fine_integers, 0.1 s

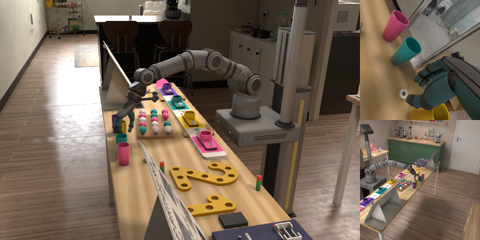R 661 224 55, -1 0 -100, 88 48 -1, 26, tips 12 19 104, 18 58 105, 4 58 105. Base. Camera 800 1471 589, -25 -90 -36, -96 26 2
66096,22383,5499,-15964,-26964,117,2637,1213,1934,10418,1773,5817,10544,379,5843,10546,0,0,0

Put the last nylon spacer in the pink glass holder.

66085,22353,5119,-15977,-26960,130,2633,1221,1943,10419,1775,5810,10546,382,5850,10543,-1,-3,1
